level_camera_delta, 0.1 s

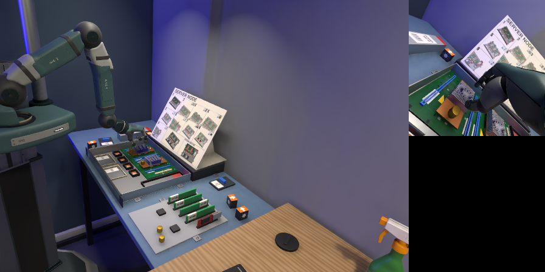R -270 628 1274, 23 95 20, 71 -31 63, 24, tips 15 19 124, 15 74 125, 6 43 74. Base. Camera 1548, 4 40 92, 100 -9 0

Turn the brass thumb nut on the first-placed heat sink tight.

R500501496500501500501t500499501i500500500m500500500 B500500500
